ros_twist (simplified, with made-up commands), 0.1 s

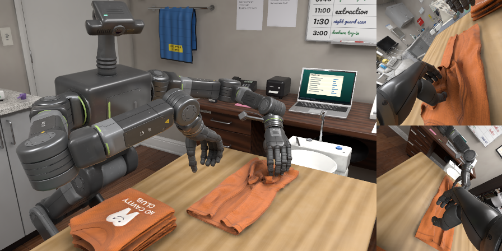R 417 -39 121, 0 0 -100, 0 100 0, 34, tips 15 22 124, 21 71 125, 4 72 125, -13 72 122, -27 74 109. L 535 203 30, 13 -22 -97, -49 83 -26, 40, tips 15 -20 124, 21 -74 125, 4 -75 125, -12 -75 122, -28 -77 109. Base. Camera 882 -752 543, -54 77 -34, 82 57 -2

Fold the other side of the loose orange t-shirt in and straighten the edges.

right_twist: {linear: {x: 0.000, y: 0.000, z: 0.000}, angular: {x: 0.00, y: 0.00, z: 0.00}}
right_gripper: {position: 0.034}
right_thumb: {thumb_x: 0.000, thumb_y: 0.000, thumb_z: 0.000}
right_index: {index_x: 0.000, index_y: 0.000, index_z: 0.000}
right_middle: {middle_x: 0.000, middle_y: 0.000, middle_z: 0.000}
right_ring: {ring_x: 0.000, ring_y: 0.000, ring_z: 0.000}
right_little: {little_x: 0.000, little_y: 0.000, little_z: 0.000}
left_twist: {linear: {x: 0.006, y: -0.006, z: -0.014}, angular: {x: 0.00, y: 0.00, z: 0.00}}
left_gripper: {position: 0.031}
left_thumb: {thumb_x: 0.000, thumb_y: 0.000, thumb_z: 0.000}
left_index: {index_x: 0.000, index_y: 0.000, index_z: 0.000}
left_middle: {middle_x: 0.000, middle_y: 0.000, middle_z: 0.000}
left_ring: {ring_x: 0.000, ring_y: 0.000, ring_z: 0.000}
left_little: {little_x: 0.000, little_y: 0.000, little_z: 0.000}
cmd_vel: {linear: {x: 0.000, y: 0.000}, angular: {z: 0.00}}
